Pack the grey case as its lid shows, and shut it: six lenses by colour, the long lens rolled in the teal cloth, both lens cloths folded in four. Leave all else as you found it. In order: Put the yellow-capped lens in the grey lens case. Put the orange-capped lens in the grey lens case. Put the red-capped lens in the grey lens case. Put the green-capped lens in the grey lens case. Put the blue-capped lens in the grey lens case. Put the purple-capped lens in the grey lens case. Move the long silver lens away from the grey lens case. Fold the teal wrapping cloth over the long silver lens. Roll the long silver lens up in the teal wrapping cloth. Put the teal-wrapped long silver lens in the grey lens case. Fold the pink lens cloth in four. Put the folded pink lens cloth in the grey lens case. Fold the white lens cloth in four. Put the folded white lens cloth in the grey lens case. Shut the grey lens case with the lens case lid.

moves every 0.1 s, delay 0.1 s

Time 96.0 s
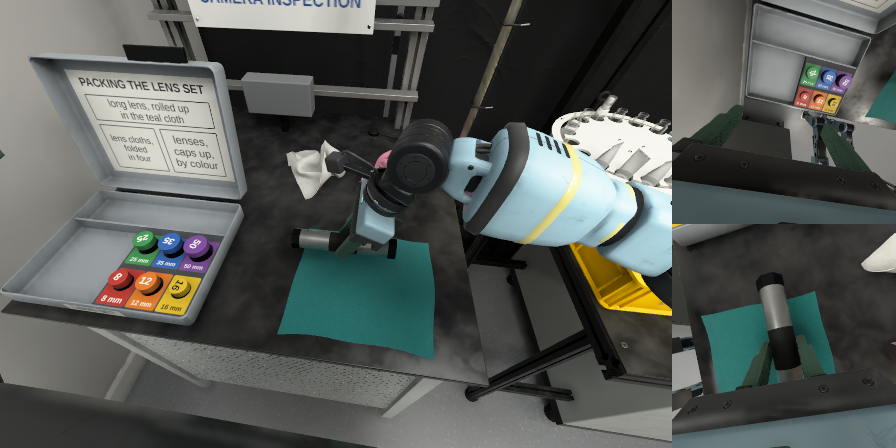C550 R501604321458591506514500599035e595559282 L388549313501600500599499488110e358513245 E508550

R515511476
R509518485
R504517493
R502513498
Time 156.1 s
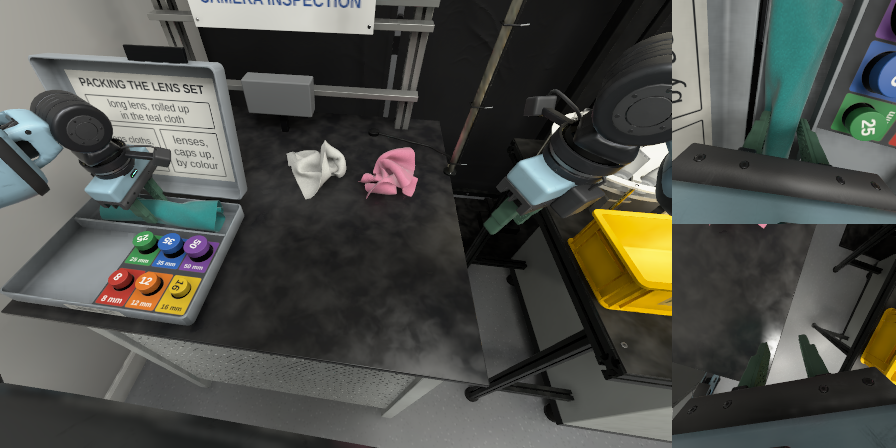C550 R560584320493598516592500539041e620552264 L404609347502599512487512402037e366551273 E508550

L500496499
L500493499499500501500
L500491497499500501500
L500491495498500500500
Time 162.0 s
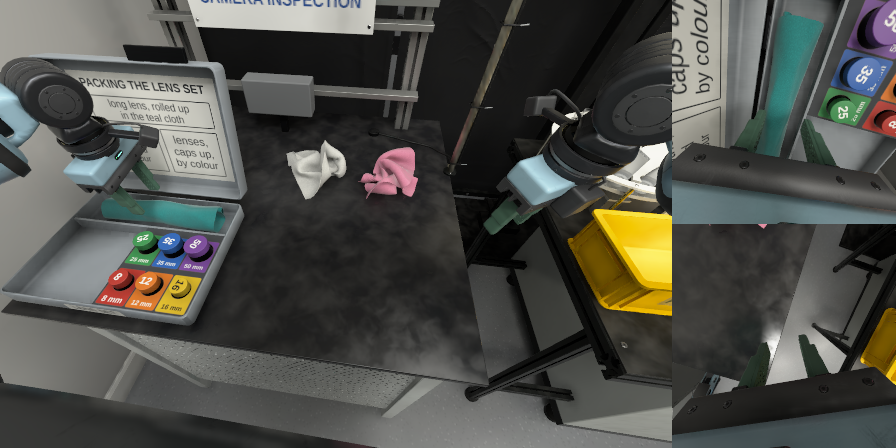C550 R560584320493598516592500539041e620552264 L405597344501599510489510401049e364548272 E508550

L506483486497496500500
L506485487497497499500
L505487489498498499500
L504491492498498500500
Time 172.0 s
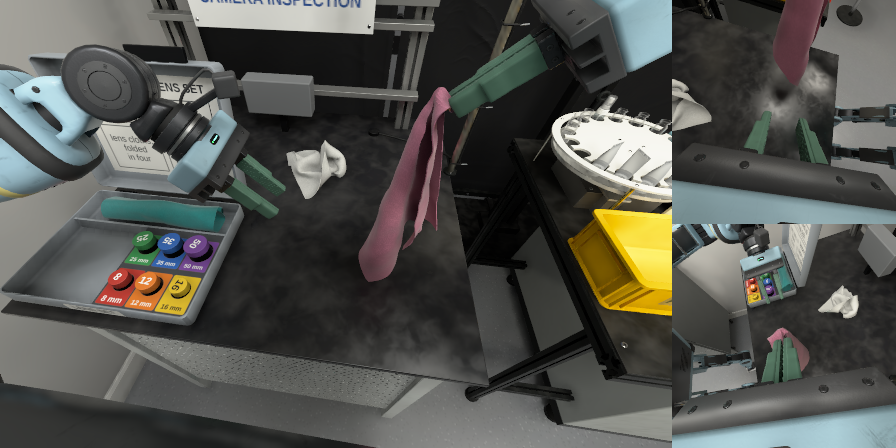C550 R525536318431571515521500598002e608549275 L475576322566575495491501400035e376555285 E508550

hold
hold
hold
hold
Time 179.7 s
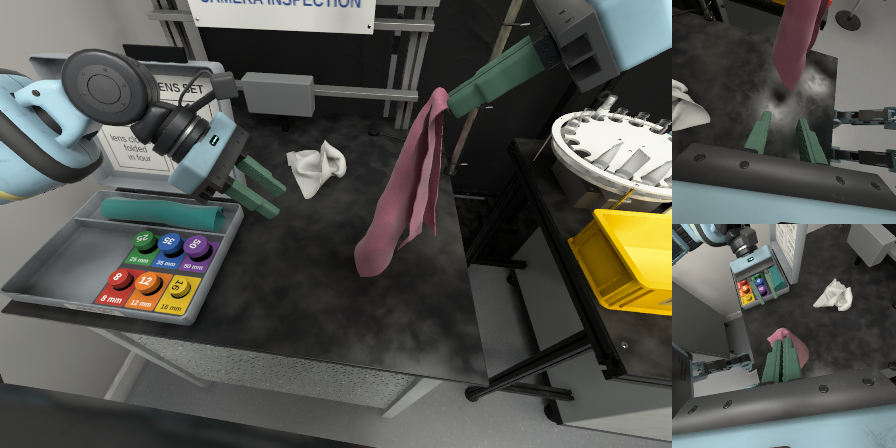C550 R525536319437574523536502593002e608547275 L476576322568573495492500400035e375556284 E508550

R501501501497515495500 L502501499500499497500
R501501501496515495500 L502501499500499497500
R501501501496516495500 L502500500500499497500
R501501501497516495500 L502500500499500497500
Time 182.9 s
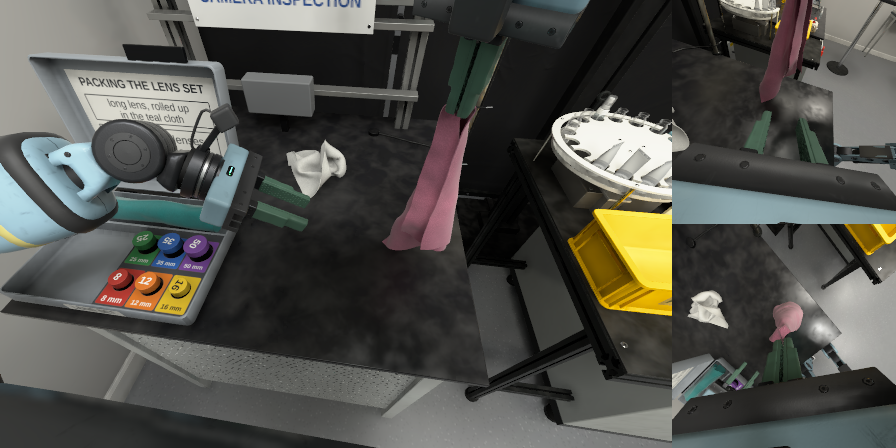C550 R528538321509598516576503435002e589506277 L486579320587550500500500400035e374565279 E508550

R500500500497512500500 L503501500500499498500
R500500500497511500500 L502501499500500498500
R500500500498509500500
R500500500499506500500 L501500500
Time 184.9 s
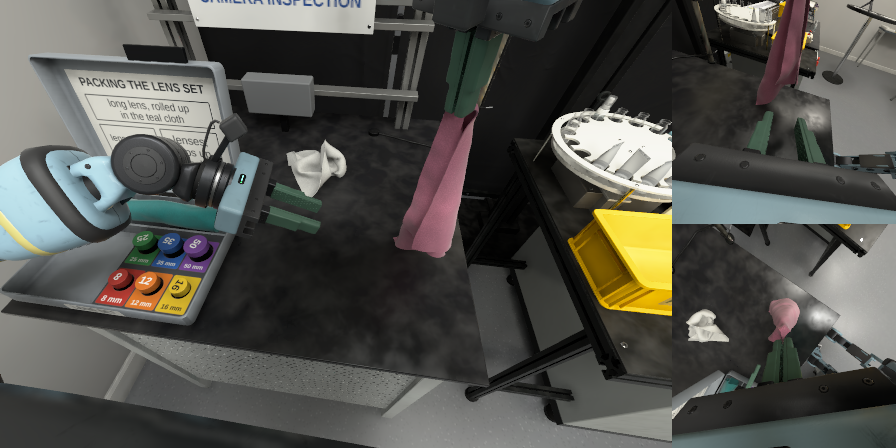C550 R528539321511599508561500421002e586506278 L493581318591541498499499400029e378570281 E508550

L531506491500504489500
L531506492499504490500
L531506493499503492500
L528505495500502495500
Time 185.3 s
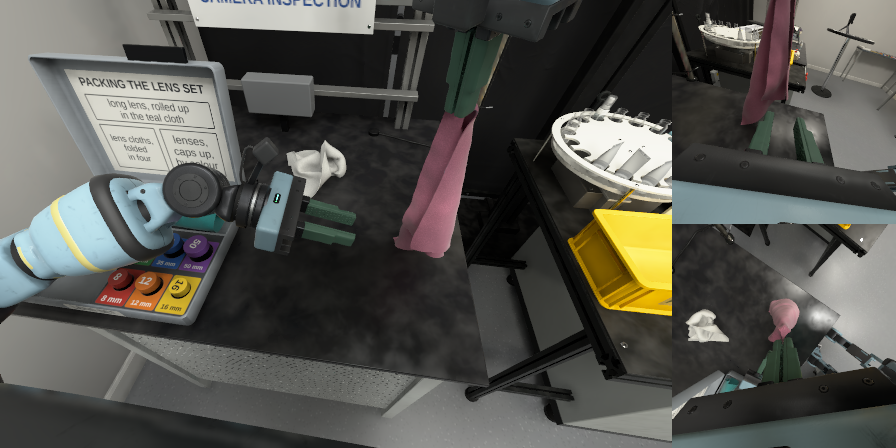C550 R528539321511599508561500421002e586506278 L507583314596526492492499400029e387581284 E508550

L524505496500501497500e518508507
L517503498500500497500e513504505
L511502499e508503503
hold
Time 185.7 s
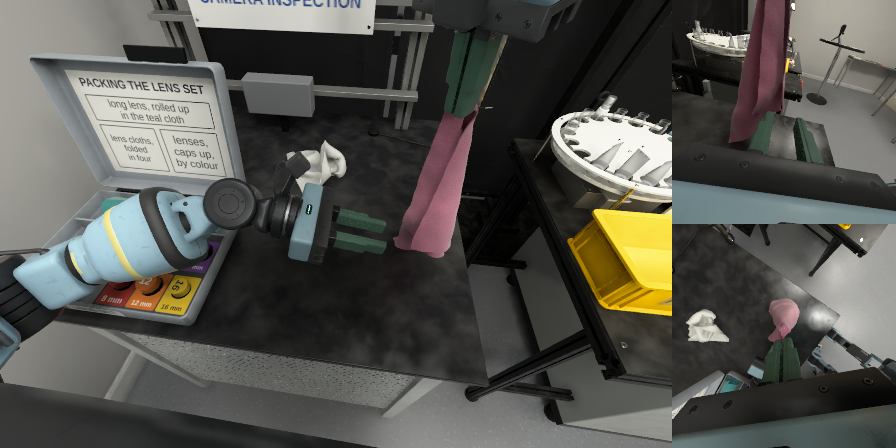C550 R528539321511599508561500421002e586506278 L516585313597521491491500400029e393584286 E508550

hold
hold
L500500500
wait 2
L502501500
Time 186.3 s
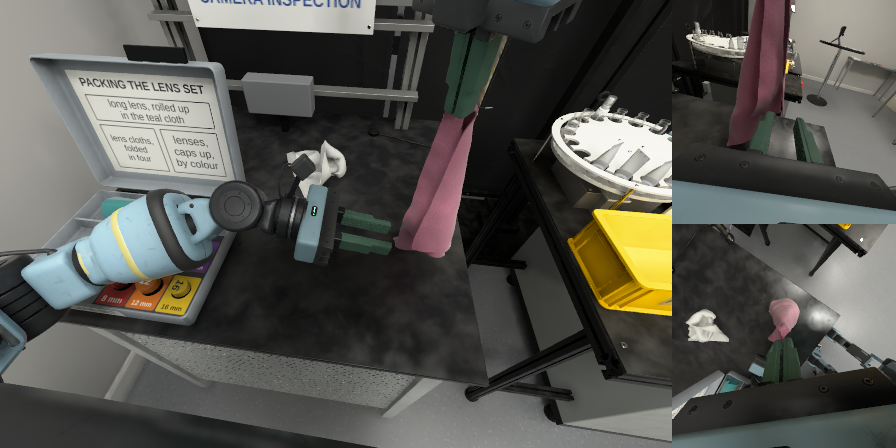C550 R528539321511599508561500421002e586506278 L517585313597521491491500400029e394584286 E508550

L505501499500501500497
L509502499
L513503498
L515503498
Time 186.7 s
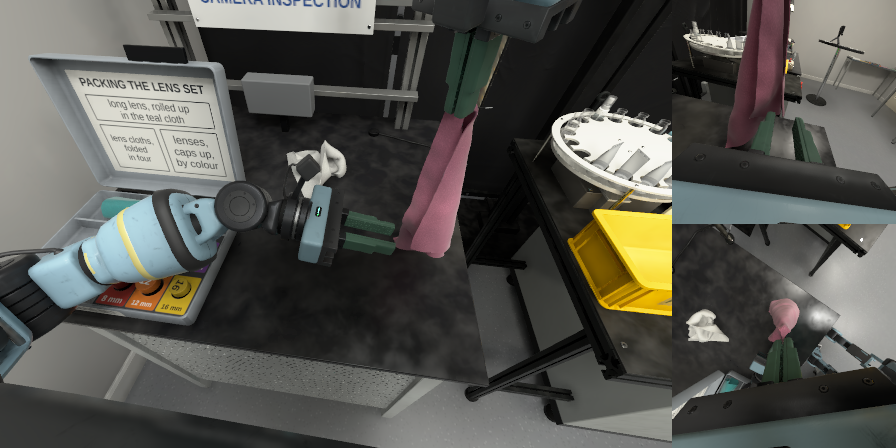C550 R528539321511599508561500421002e586506278 L520586313597521490490500400026e397585287 E508550

L515503498
L515503498
L515503498
L514503498500500500497
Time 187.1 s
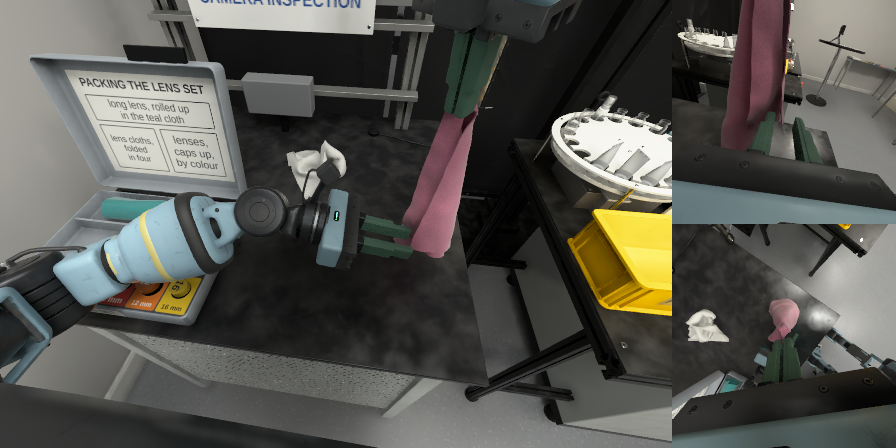C550 R528539321511599508561500421002e586506278 L526588312597521490490500401026e402586289 E508550

L512502498
L508502499
L504501500
L502501500
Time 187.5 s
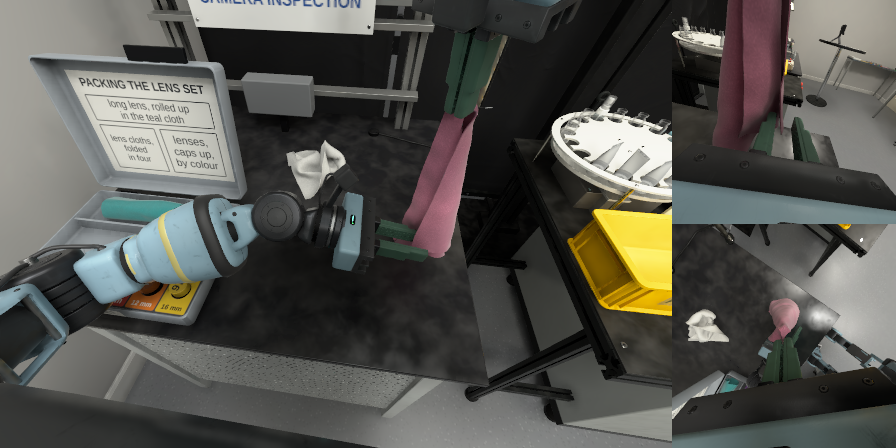C550 R528539321511599508561500421002e586506278 L531589311597521490490500401023e405587291 E508550

hold
hold
hold
L500500500500500500477
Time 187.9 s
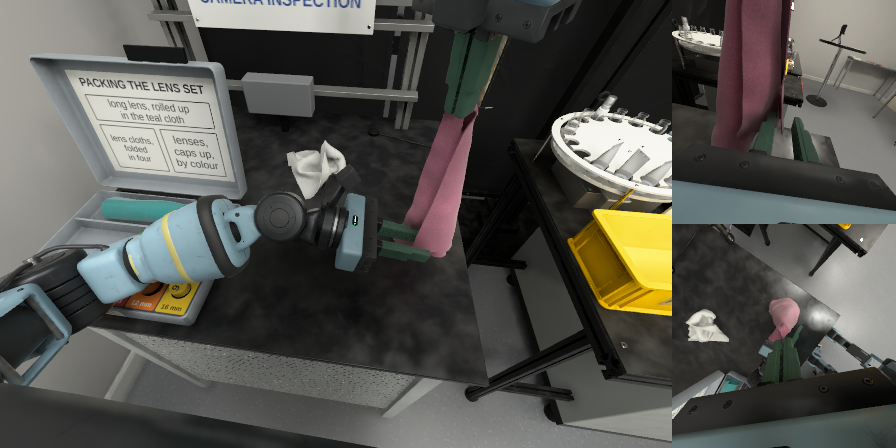C550 R528539321511599508561500421002e586506278 L531589311597521490490500401023e405587291 E508550

hold
hold
hold
hold
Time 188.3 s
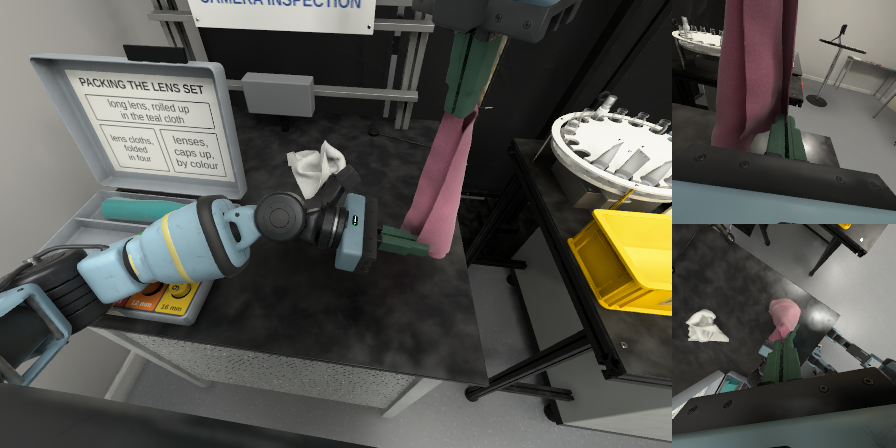C550 R528539321511599508561500421002e586506278 L531589311597521490490500401002e405587291 E508550

hold
hold
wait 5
R500501500500501501500 L497499499500499501500
R501501501500503501500 L494499498500497503500e490485505
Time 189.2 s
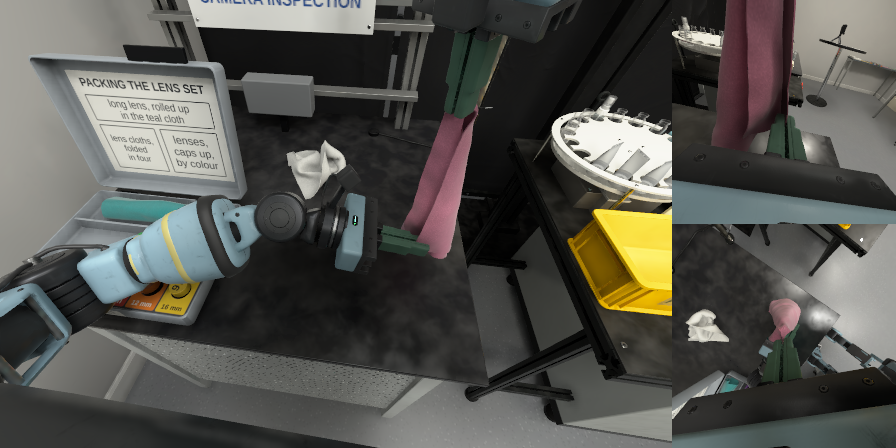C550 R528539321511599508561500421002e586506278 L531589311597521490490500400002e405586291 E508550

R502501501500505501500 L489499497500495507500e484475508
R502501502499506501500 L485498496500494510500
R502502503499507501500 L482498496500493512500
R503502503499508501500e500498499 L482497496500492512500
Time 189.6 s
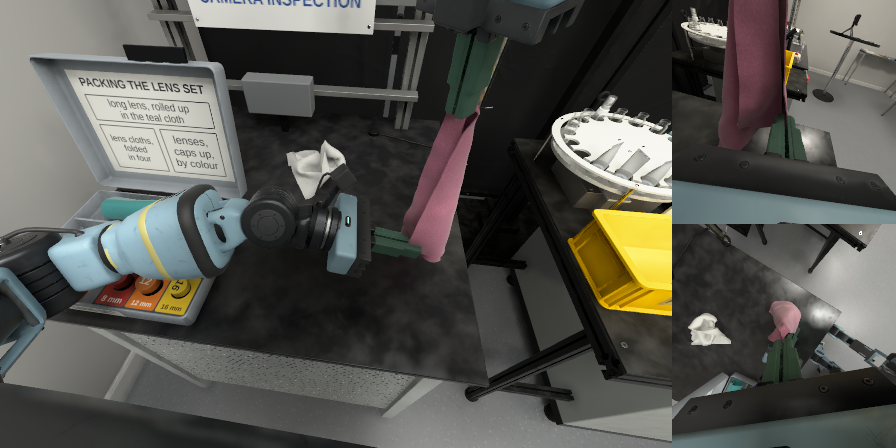C550 R529539321510599507555500416002e586506278 L526588310595532498498499400002e398575294 E508550

R503502503500508501500 L482497496500492512500
R503502503500508501500 L482496496500492512500
R503503503499507501500 L483494497499492513500
R503503504499507501500 L484493497498492513500
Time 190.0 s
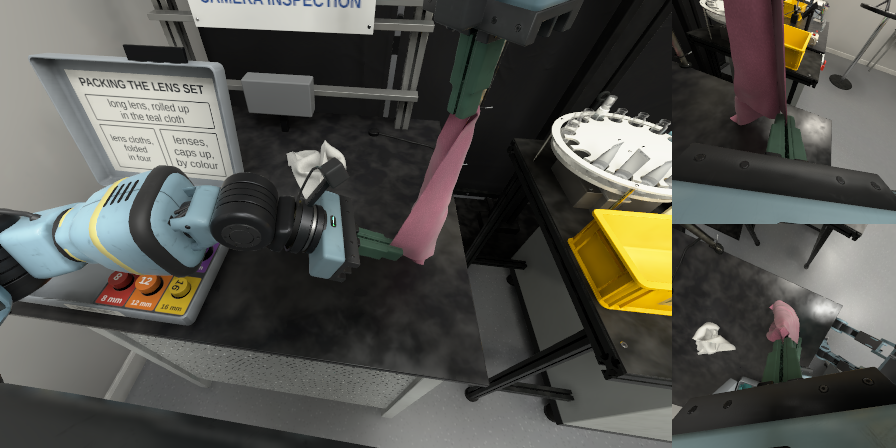C550 R530540323509599505544500410002e587506278 L518586308587548508510500400002e394569294 E508550

R504503504500508501500 L484493497498492512500
R504503504500508501500 L484492497498492512500
R504503504500508501500 L485491497498492512500
R504503504500508501500 L487490497497492512500
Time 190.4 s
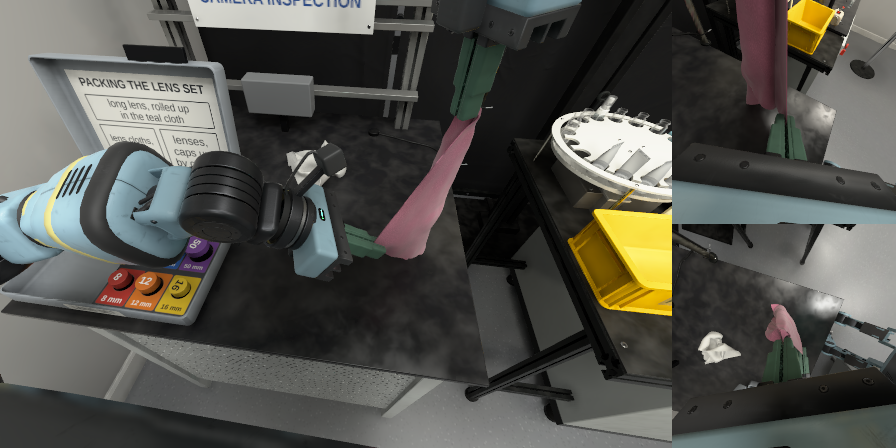C550 R531542324508600503534500406002e587507278 L511583307575564517522500402002e394561296 E508550

R504503504500508501500 L488489497496493512500
R504504504499508501500 L489488498496493512500e509474509
R504504505499508501500 L489487498496492512500
R505504505500508501500 L489487499496492512500
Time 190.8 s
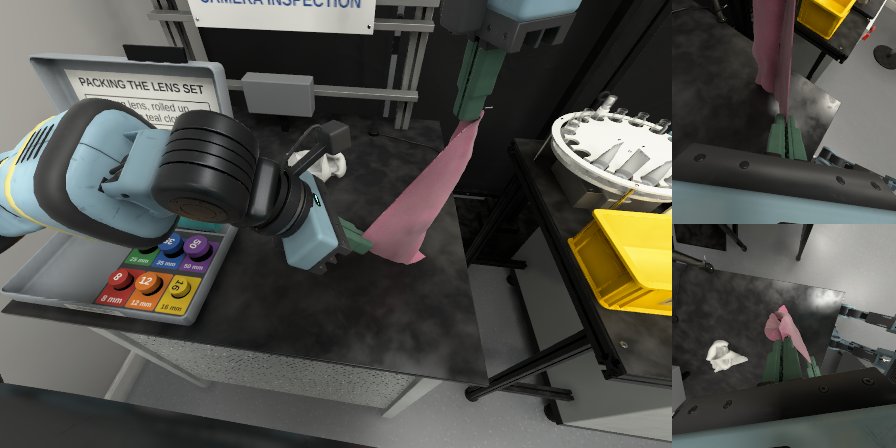C550 R533544326507600501522500403002e588508279 L506578306561577521532500405002e397551300 E508550

R505504505500508501500 L490486499495493512500
R505503505500508501500 L492485499495493512500
R504503505500508501500 L493484500495493511500
R505504505500508501500 L494483501494493511500
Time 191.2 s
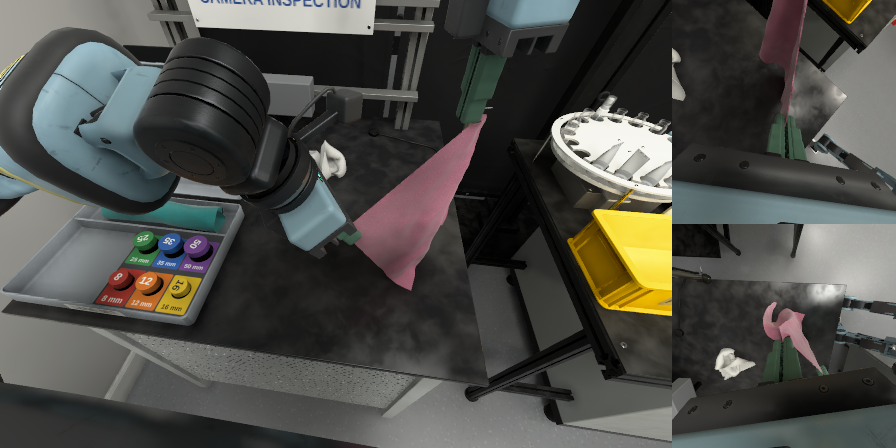C550 R535545328505600500510500401002e589510279 L502572305544587520543500410002e404541303 E508550

R505504505500508501500 L495483501494493512500
R505504505501508502500 L496482501494493512500
R506504506501508502500 L497481502494494512500
R506505506500508501500 L498480502493496512500
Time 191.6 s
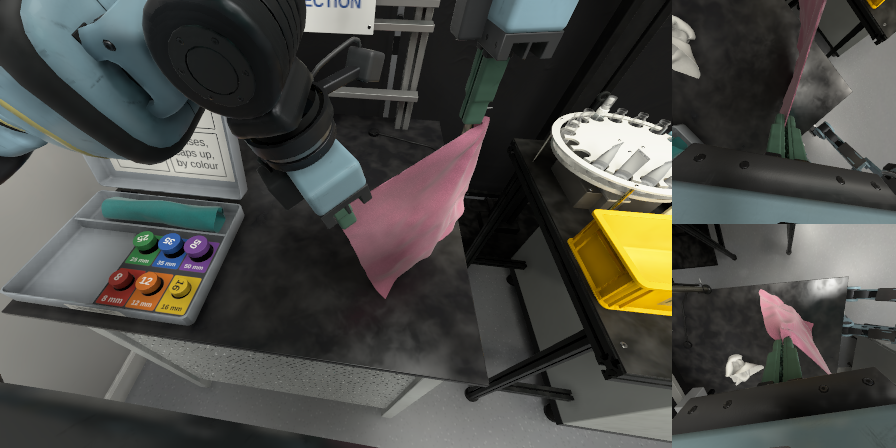C550 R537547331502600500498500400002e590511279 L500564306527595516552500415002e412532305 E508550

R506505506500509501500 L499479503493498512500
R505505506500509501500 L501479504493500512500e521472498
R505504506500508501500e502500499 L502480503493500511500e518467494
R505504505500507501500e502499499 L502482503494500509500e515471493
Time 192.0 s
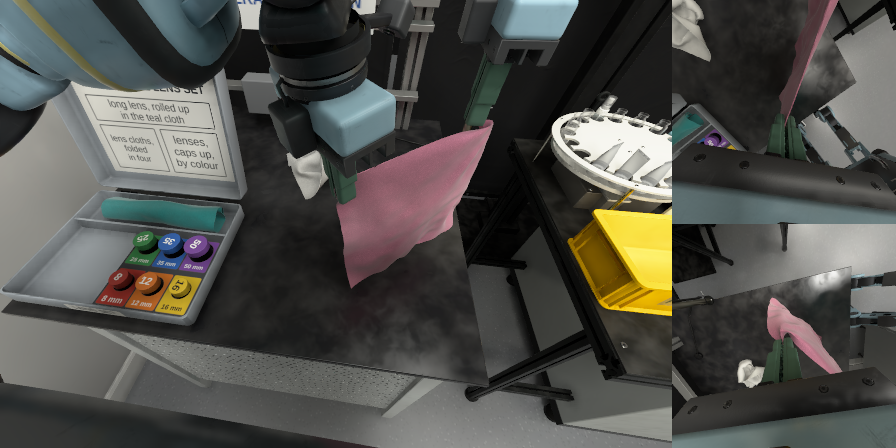C550 R540549333501600500485500401002e591512279 L499555307509599505554500416002e421520304 E508550

R503502503501505501500 L501487503496500506500e511480495
R501502502500503501500 L500493502498500504500e506487496
L500497501
R500500500500501500500
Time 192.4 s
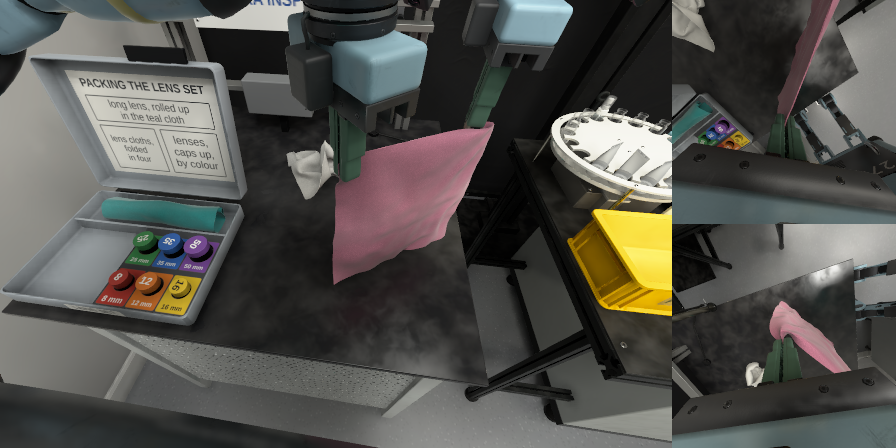C550 R541550335499600500479500402002e592512279 L500550308500600500554500416002e425514303 E508550

hold
hold
hold
hold
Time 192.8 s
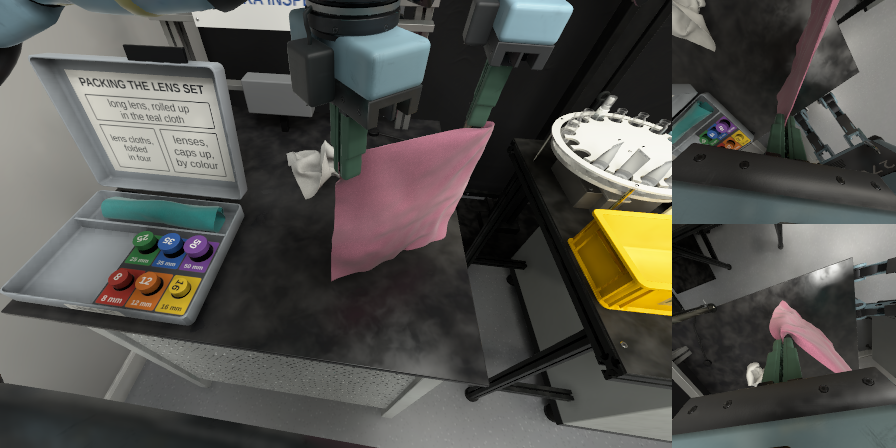C550 R541550335500600500478500402002e592512278 L500550308500600500554500416002e425514303 E508550

hold
hold
hold
hold
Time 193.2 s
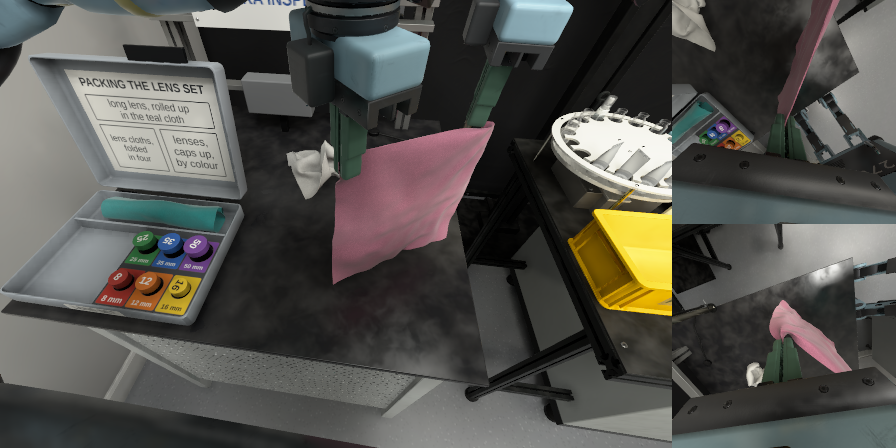C550 R541550335500600500478500402002e592512278 L500550308500600500554500416002e425514303 E508550

hold
hold
hold
R499503502 L499502501
R498506504 L498505504
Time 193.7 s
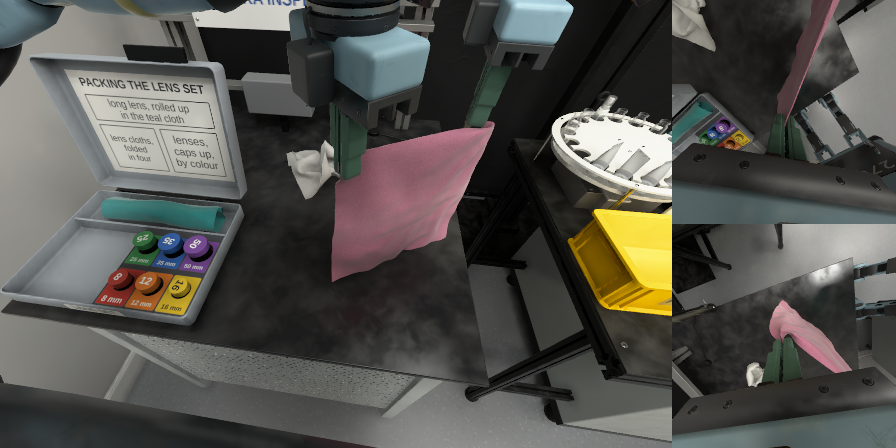C550 R541550335499600500478500402002e592512279 L500550308500600500554500416002e424514303 E508550

R496510507 L496510507
R494513510 L494514510
R493516512 L493516511
R493517512 L492517512
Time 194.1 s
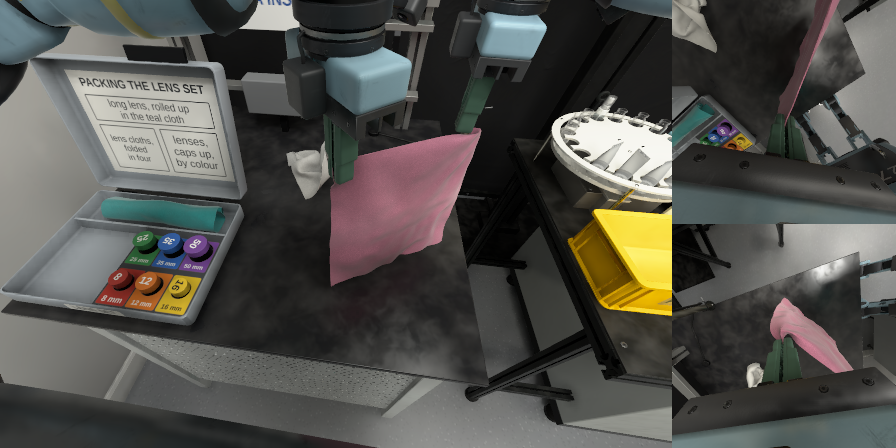C550 R539556339500600500479500402002e589515281 L497556312500600500554500416002e422518304 E508550

R492516512 L493516512500499500500
R492516513 L493516512
R493515513 L492516513
R492516513 L491516513
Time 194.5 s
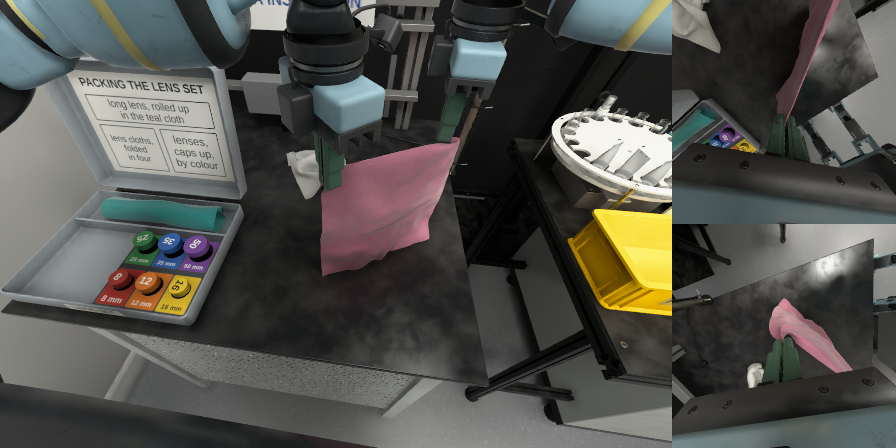C550 R535563344500600500479500402002e584519284 L494563318500600500554500416002e419522304 E508550

R492516513 L492516513e493505500
R492516513 L492515513e493505500
R492515513 L492515513
R491514513 L492515513
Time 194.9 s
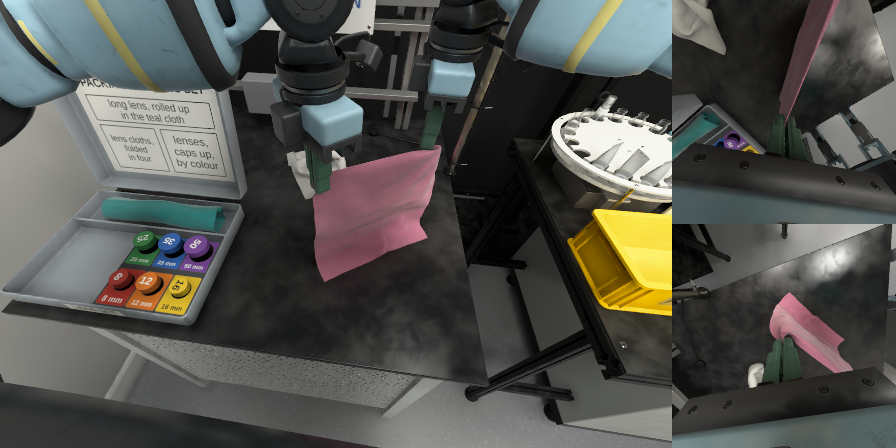C550 R532570350500600500478500402002e577523288 L490570323500600500554500416002e416526305 E508550

R492516513 L492516513
R492515514 L492515513501500501500
R492515514 L492515513
R491514513 L492515513501500501500
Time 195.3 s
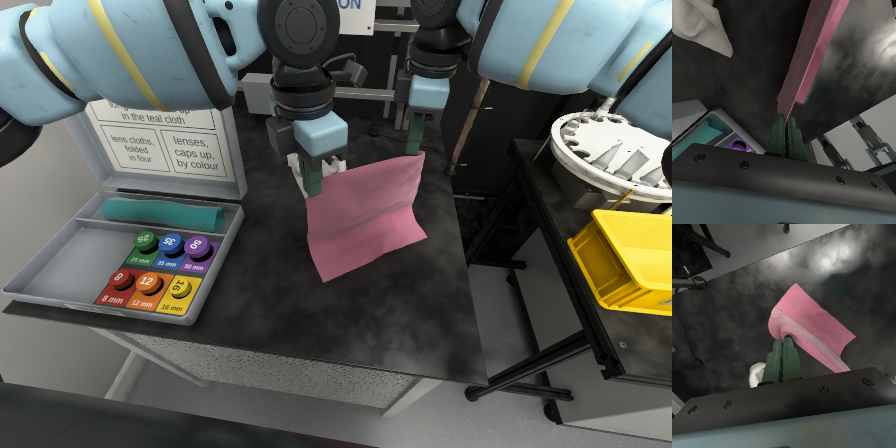C550 R528577355500600500479500402002e569527290 L487577329499600501554501416002e414530305 E508550

R491515513 L491515513501500501500
R492515514 L491514514502500501500
R492515514 L492515513
R492515514 L492516512502500501500
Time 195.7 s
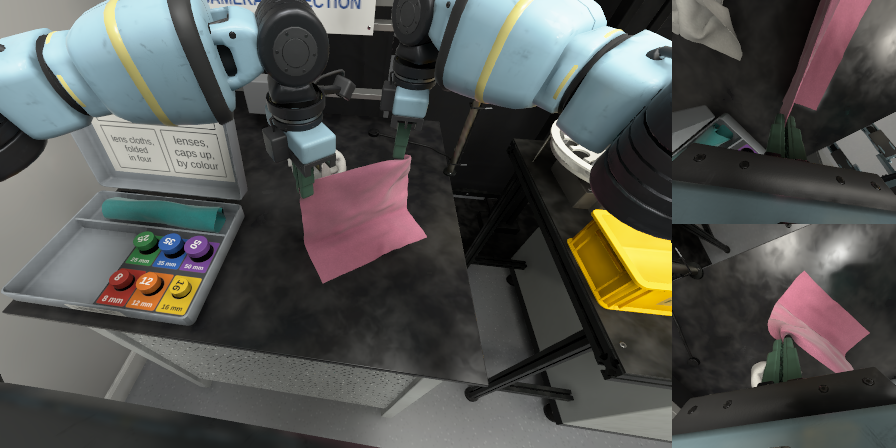C550 R524583361500600499479499402002e558532292 L483583335498600502554503416002e412534305 E508550

R493516512 L493516511504500502500
R494517508 L495517508506499503500
R498516503 L499517503508499505500e504499501
R501515498 L502515498510500506500e505497501
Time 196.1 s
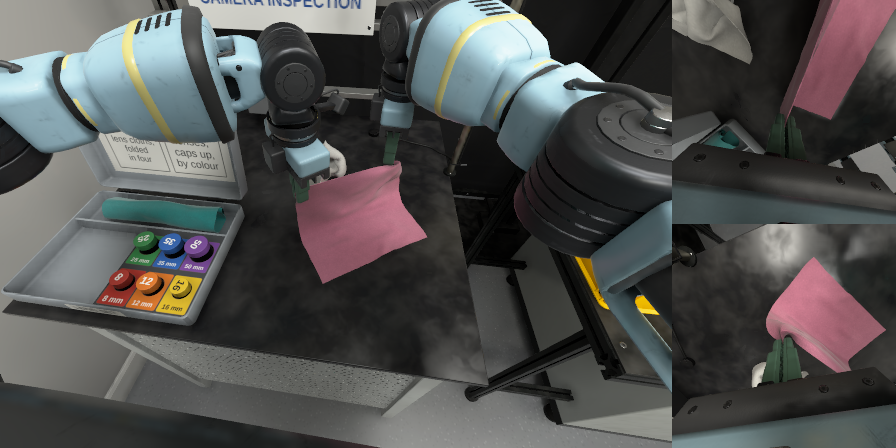C550 R522590364500600499479500402002e548537291 L481591338493599510554512417002e412535305 E508550

R506514494 L505513494511500507500
R507514491 L506513491511500507500
R507512489e530497500 L507511489511500507500
R507510486e530497499 L508510487511500507500
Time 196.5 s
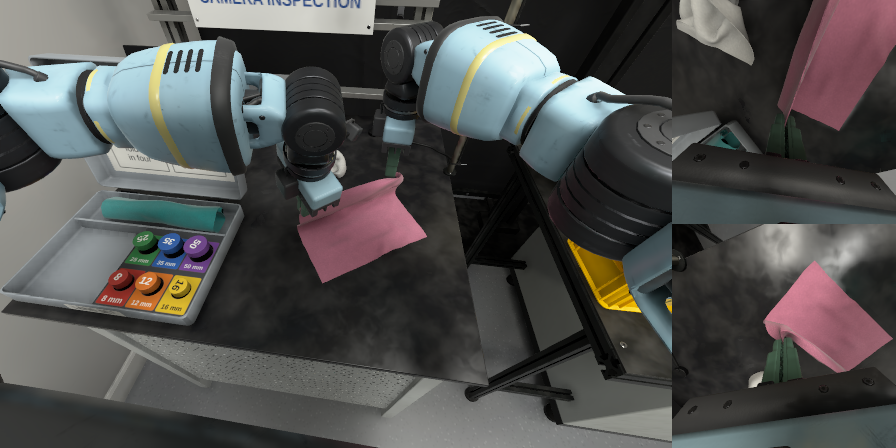C550 R524596361500600500479500402002e560538292 L483596334483595526552531420002e417535306 E508550

R509508485e530500498 L508509486510500507500
R509509486e526500497 L508508486509500506500
R509508488e521499497 L508507488509500505500
R507506489e518501497 L507507489507500505500
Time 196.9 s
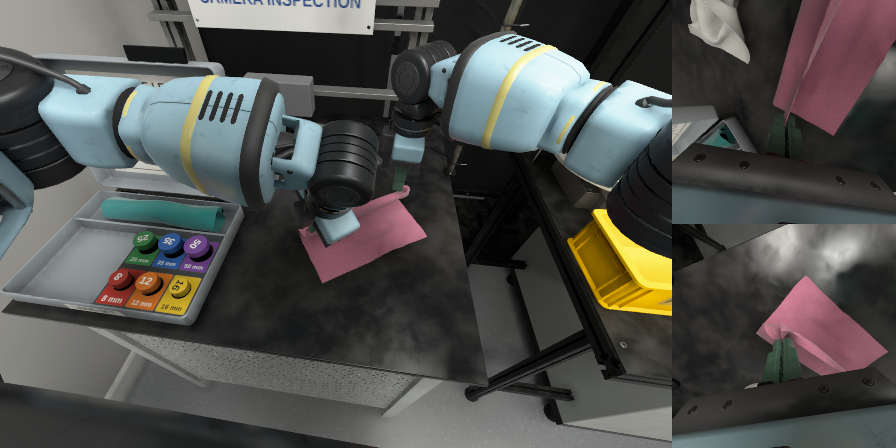C550 R528600355500600500479500402002e571538291 L487600329475588540548547426002e425535308 E508550

R505505492 L505505492505500504500
R503502495 L503502495503500502500
hold
R500500499 L500501500
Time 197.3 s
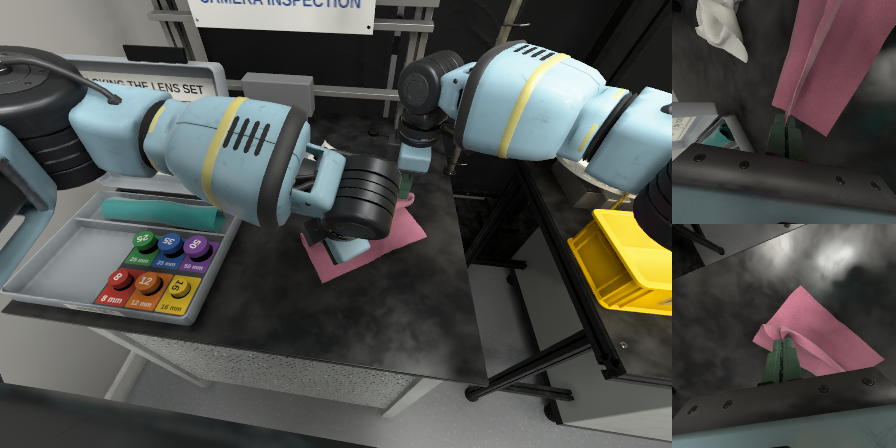C550 R530601353500600500479500402002e575538290 L488601326472585544546552428002e429535308 E508550

hold
hold
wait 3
L500500500501500501500
hold
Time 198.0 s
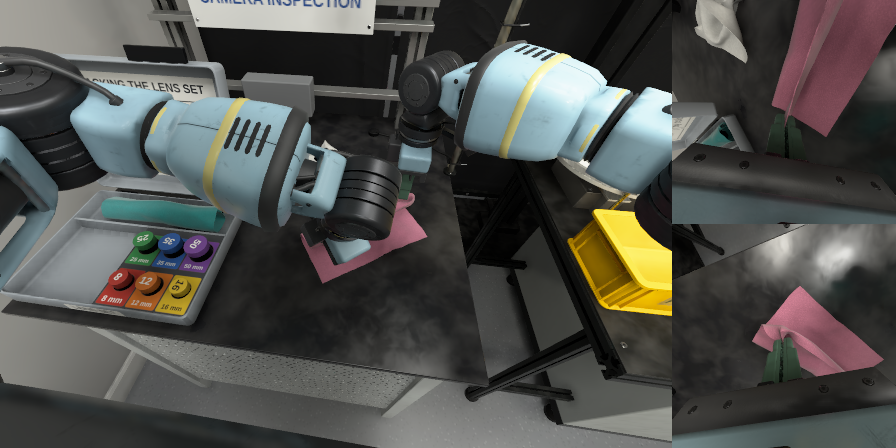C550 R530601352500600500479500402002e575538290 L489601326472585544546552428002e429535308 E508550

R500502499 L500501499
R501504496 L500502497501501500500
R503506492500502500500 L501505494503502501500
R504508489 L502508491504502502500
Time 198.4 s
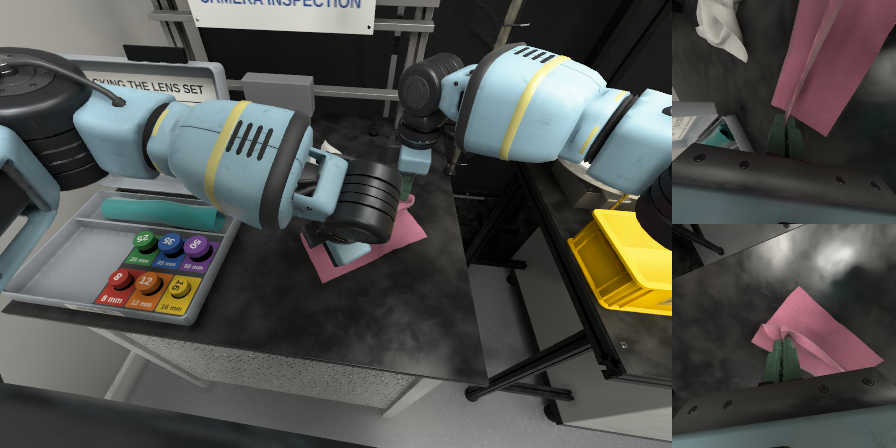C550 R530602351500600500478500402002e578538290 L489602325471584546545554429002e430536308 E508550

R505510488499502500500 L503509490504502503500
R505511487499503500500 L502510490504502503500
R504512487 L502510491504502503500
R504512488500502499500 L502510491504503503500
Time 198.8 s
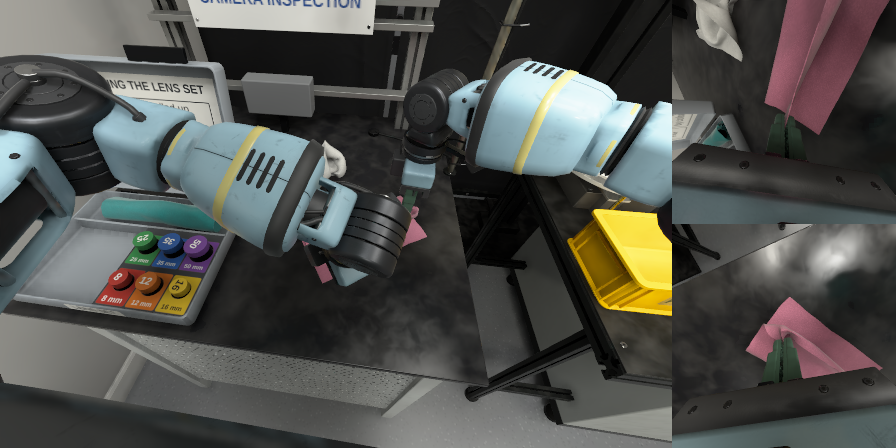C550 R532606346500600500475500403002e583540288 L489606321470580552540560431002e435538308 E508550

R504512489 L502510492504503502500e513498499
R504513490 L502511492504502502500e517492498
R504513491 L502510493503501502500e514495499
R503512493e507503498 L501509494502501502500e511501498
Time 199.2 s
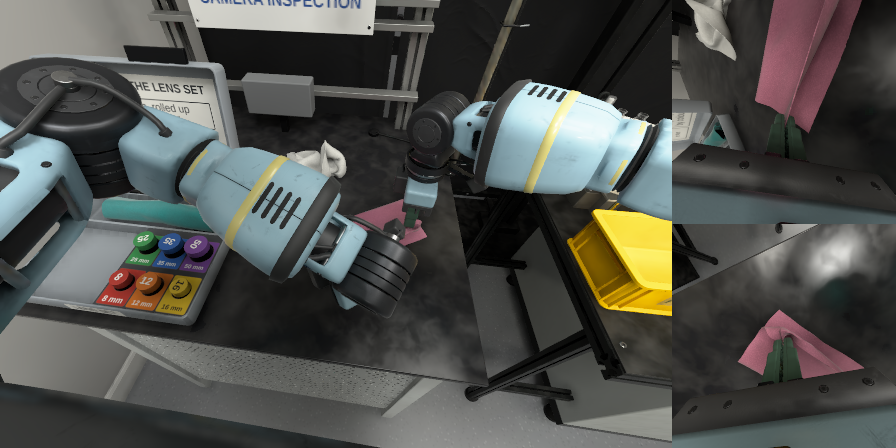C550 R534612342501600500474500404002e587543287 L491611318469576558536565434002e441537308 E508550

R502509495 L500507496502501501500
R501503498 L500503498
R501503498 L500503498
hold
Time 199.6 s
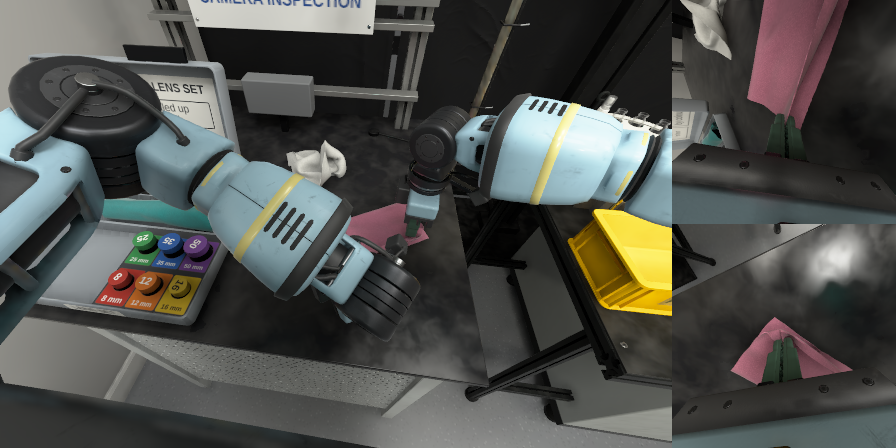C550 R534615339501600500474500404002e588543287 L491613316469574559535567435002e443538308 E508550

R500500500
hold
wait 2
R500500500500500500510 L500500500500501500510
R500500500500500500508 L500500500500501500507
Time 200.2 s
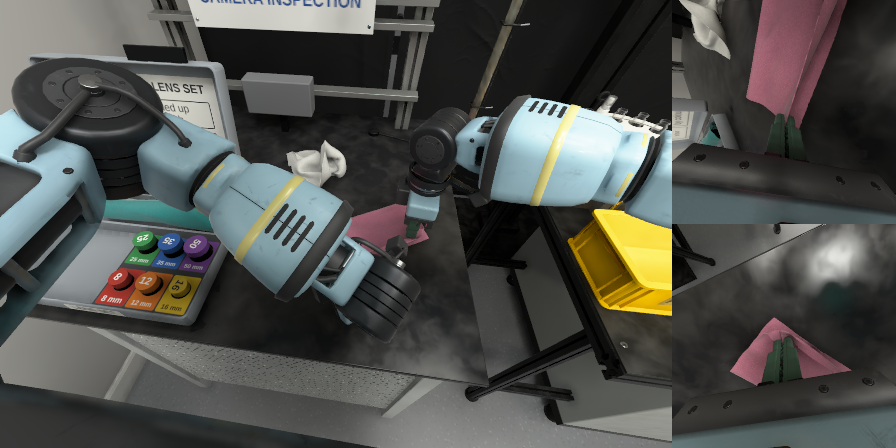C550 R534615339501600500474500404003e588543287 L491613316469574559535567434003e443538308 E508550

hold
hold
L500500500500499500497
hold
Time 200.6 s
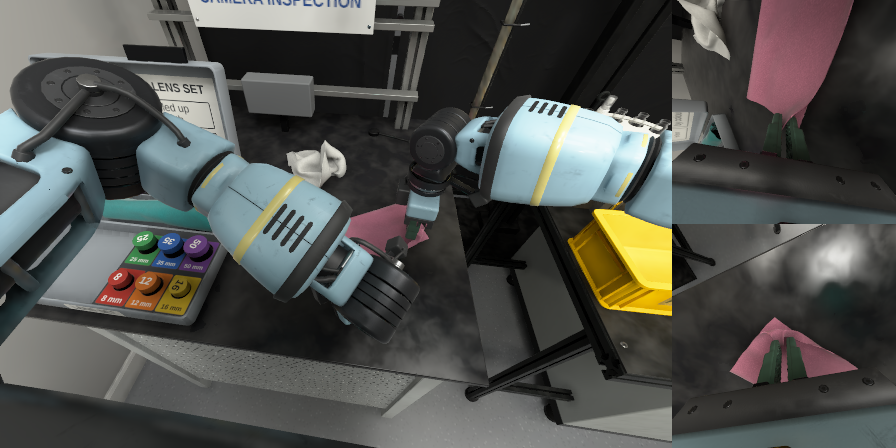C550 R534615339501600500474500404009e588543287 L491613316469574560534567434002e443538308 E508550

L500500500500500500507
hold
hold
L500500500500500500497
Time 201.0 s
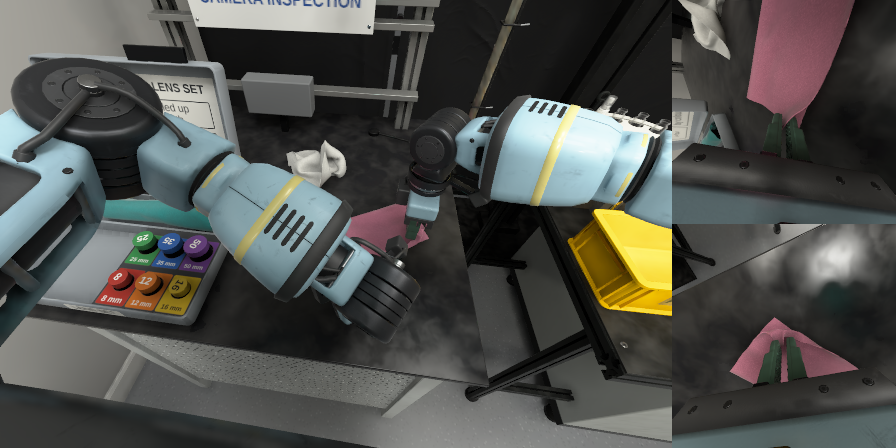C550 R534615339501600500474500404009e588543287 L491613316469574559534567434008e443538308 E508550

hold
L500500500500500500506
hold
hold
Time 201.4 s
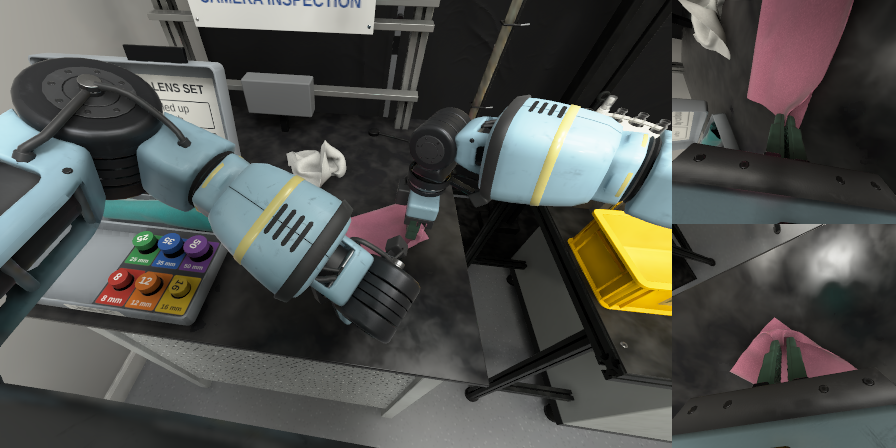C550 R534615339501600500474500404009e588543287 L491613316469574559534567434007e443538308 E508550

R500500500500500500513 L500500500500500500506
hold
hold
hold
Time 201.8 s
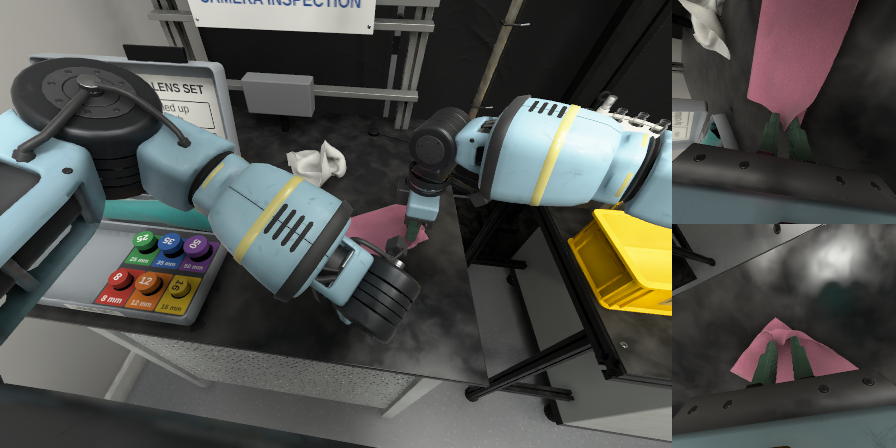C550 R534615339501600500474500404022e588543287 L491613316469574559534567434013e442538308 E508550

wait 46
R500500500500500500508
hold
hold
hold
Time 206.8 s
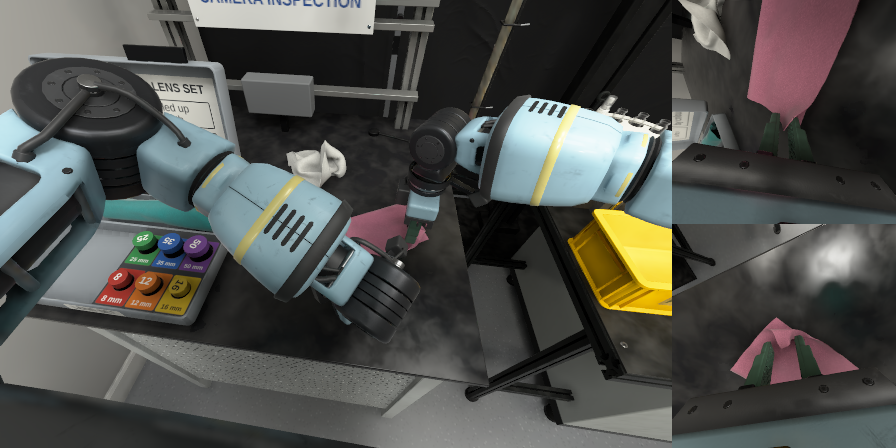C550 R534615339501600500474500404030e588543287 L491613316469574559534567434013e442538308 E508550

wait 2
R500495500 L502498496
R501489500 L504495492
R502480499500499501500 L507490487e510489498
R503475497500496500500 L508486484499499498503e513481496
R505473496500490499500 L506484487497496495500e504482497
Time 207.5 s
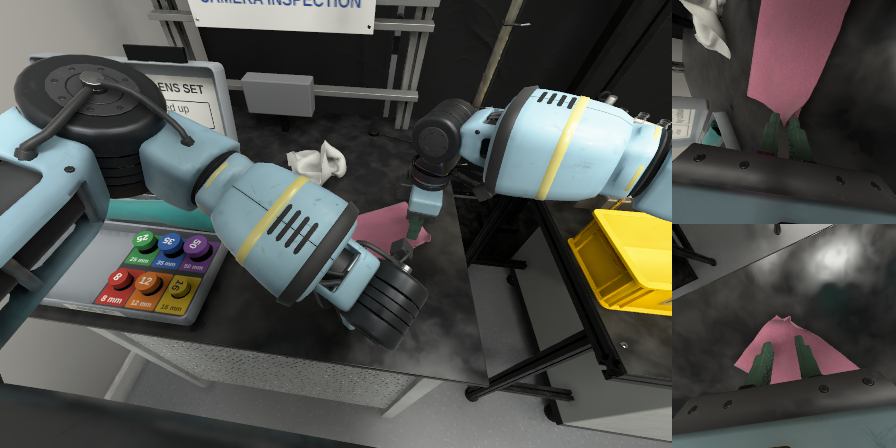C550 R535609339500600500475500403030e590539286 L493609312469574559535567434013e446534307 E508550

R507476494500485498500 L503484493496493492503
R509476494500483497500 L502483498496492491500
R510480492500482496500 L503484500496492491500
R509483493501482497500 L504488502496492492500
